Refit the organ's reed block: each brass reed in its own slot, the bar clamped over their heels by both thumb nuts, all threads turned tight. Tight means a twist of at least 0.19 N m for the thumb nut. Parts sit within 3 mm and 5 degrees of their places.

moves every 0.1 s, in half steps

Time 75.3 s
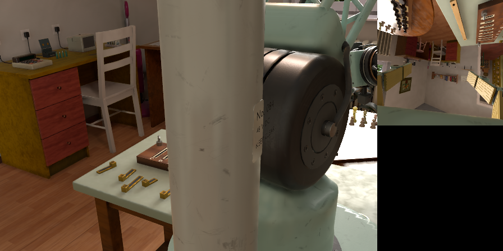C522 R577573514454529584412495453176e608431435

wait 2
R498500502 B499500500
R496500502 B498500500
R494500503 B497500500
R494500503 B496500500
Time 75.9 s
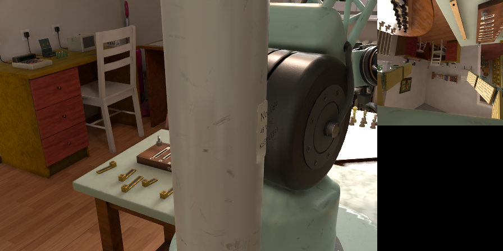C522 R577573514454529584412495453176e608431435

R491500505 B495500500
R489500505 B494500500
R487500507 B493500500
R487500509 B492500500
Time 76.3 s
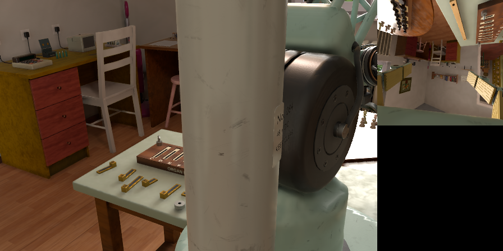C522 R577573514454529584412495453176e609431435

R485500511 B491500500
R483500510 B490500500
R481500510 B489500500
R481498510 B488500499
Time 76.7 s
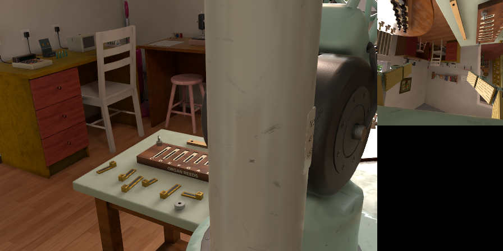C522 R577573514454529584412495453176e609431436

R481498512 B488500499
R479500514 B487500500
R476502516 B487500500
R476500516 B486500500
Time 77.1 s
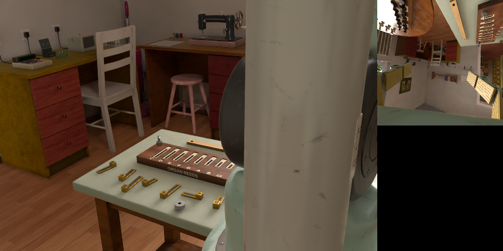C522 R577573514454529584412495453176e610430436

R477498514 B485500500
R472500516 B484500500
R472500516 B484500500
R472500516 B484500499
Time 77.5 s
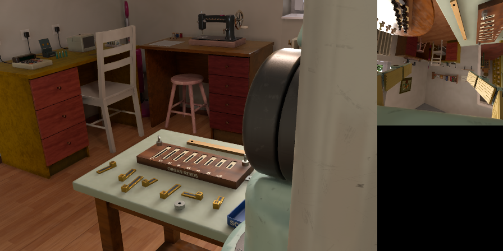C522 R577573514454529584412495453176e611430436

R472500516 B483500499
R472500518 B483500500
R470500517 B482500500
R470500519 B482500500
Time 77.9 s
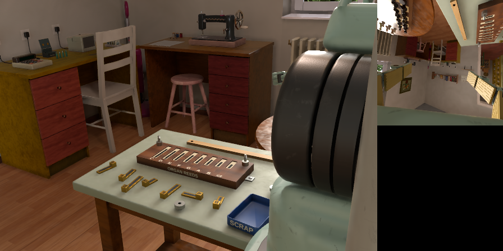C522 R578572514454529584412495453176e612430436

R470500517 B482500500
R470500519 B482500500
R470500517 B482500500
R470500517 B482500499
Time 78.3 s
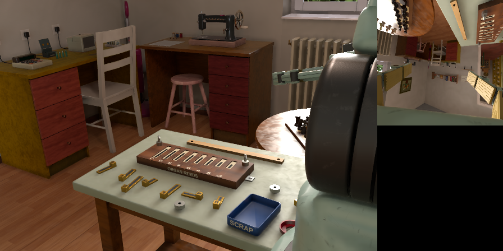C522 R578572514454529584412495453176e612430436

R468500517 B482500499
R468500519 B483500500
R472500518 B483500500
R470500517 B483500500
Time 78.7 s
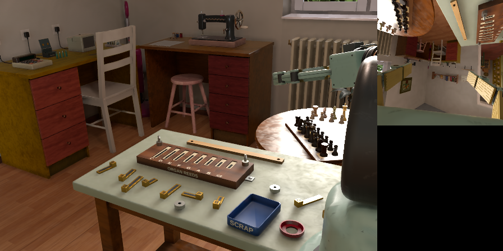C522 R578572514454529584412495454176e613430435

R472500518 B482500500
R472500518 B483500500
R474500518 B484500499
R474500516 B484500499
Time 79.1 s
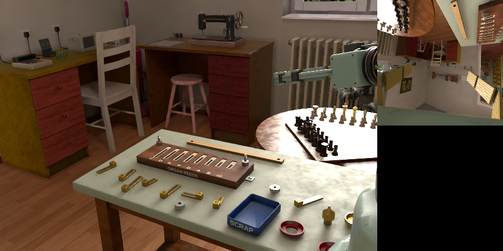C522 R578572513454529584411495454176e613430434

R472500516 B484500500
R477500514 B485500500
R475500514 B486500500
R477500514 B487500500
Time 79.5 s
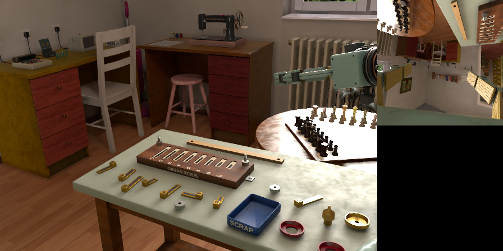C522 R579573513454529584412495454176e614431433

R479498514 B487499500
R481500512 B488499500
R483500512 B489500500
R483500508 B490501500
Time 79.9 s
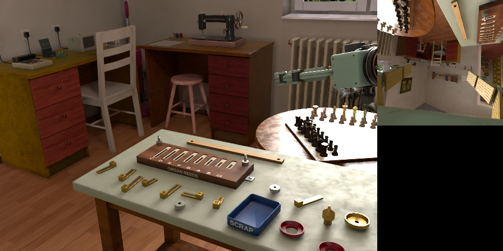C522 R579573514454529584412495454176e614431432

R483500510 B490500499
R485500509 B491500499
R487500509 B492500500
R487498505 B493500500
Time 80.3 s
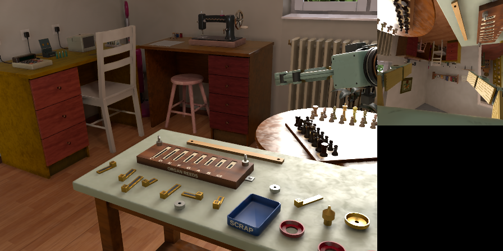C522 R579572513454529584411495454176e614431431

R491500507 B494500500
R492500503 B495500500
R494502503 B496500500
hold
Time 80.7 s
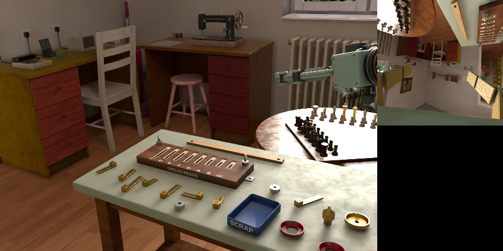C522 R579573513455529584411495454176e614431431

R498498502 B499500500
R498500502
hold
hold
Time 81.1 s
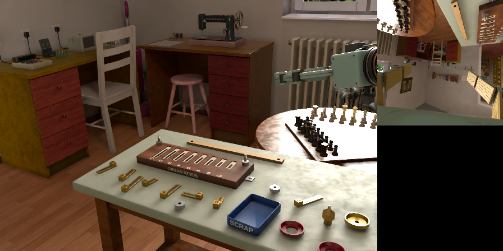C522 R579572513455529584411495454176e614431431

hold
R484502482493494505460
R463504462485486511460
R439504440472476516460
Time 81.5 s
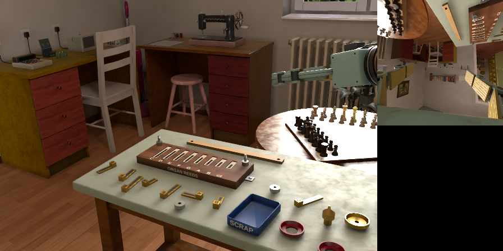C522 R574573508448532579415487449159e614429430

R422506427462466517460
R417508422457458510460
R422506427456454502460
R428506433457456488460
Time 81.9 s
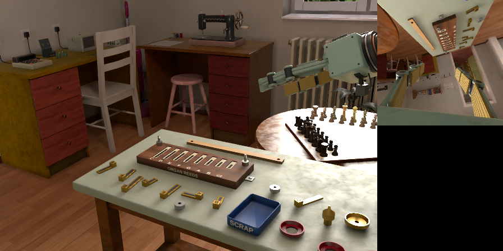C522 R559574495430545555430467437108e611421423

R431504437460458478460
R431502441465460469460
R433502444472460459460
R433502444478464456466
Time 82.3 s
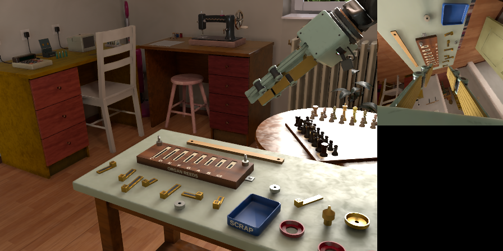C522 R543575481432571518443464426043e595411414

R435502448484470454500
R438502450490472455500
R438502452496474457500
R440506452500478460500
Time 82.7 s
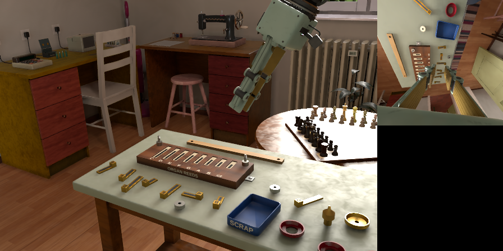C522 R530576470455589503448477418031e575402404

R442510450504478460500
R444522451505478462500
R446542453507480465500
R452564459507482467500
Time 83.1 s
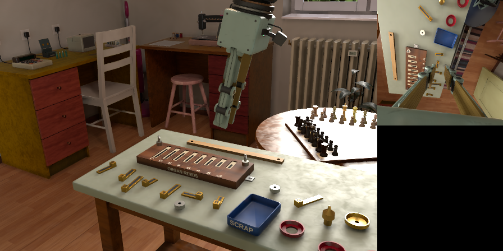C522 R519582460479598502457493410031e556400397

R463586468507484470500
R477604484506486474500
R491616493504490480500
R496612498501494486500
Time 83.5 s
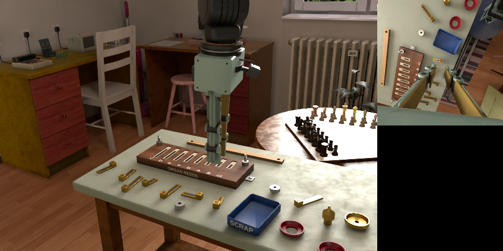C522 R514604457496600504465503406031e538410407

R500602500497498492500
R500588502494500495500
R500562502494500497500
R502536500
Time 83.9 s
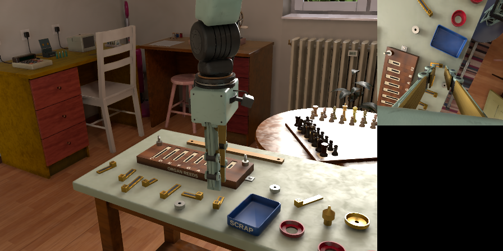C522 R514621457500600500465500406031e531424420

R502514500500500500500
hold
hold
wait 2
R498502500
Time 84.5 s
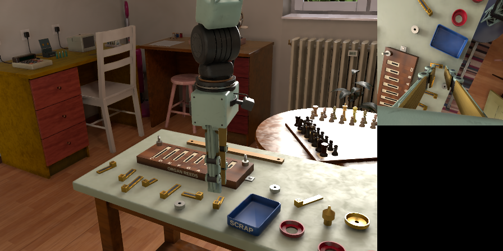C522 R515622457500600500465500406031e530426422

R498512498
R498526498
R498538498
R498544498
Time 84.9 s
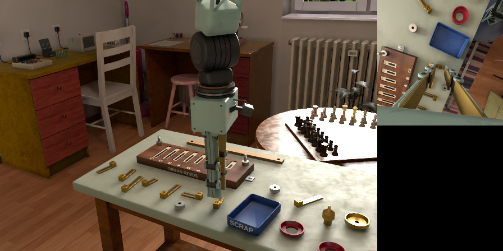C522 R514625457500600500465500406031e528429425

R498542498
R498534500500500500500
R498522498
R500514500500500500477
